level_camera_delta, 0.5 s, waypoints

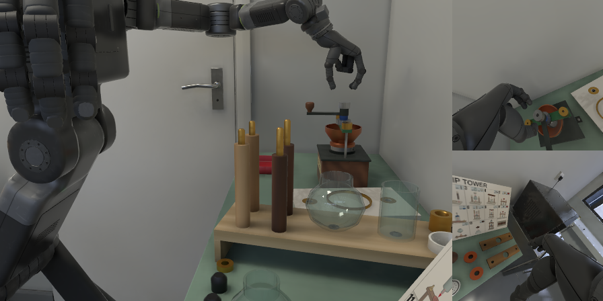R -111 28 278, 0 100 0, 36 0 -93, 96, tips 15 -12 123, 21 106 124, 4 106 125, -13 107 122, -28 104 102. L 299 105 1004, 0 100 -1, -100 0 -4, 38, tips 15 -20 124, 24 -73 125, 6 -72 125, -10 -40 65, -21 -39 59. Base. Camera 377, -1 26 96, 100 3 0

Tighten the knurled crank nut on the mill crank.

R500500500 L504546499500484500501t500499501i500499500m500499500r500500500l500500500 B500500500
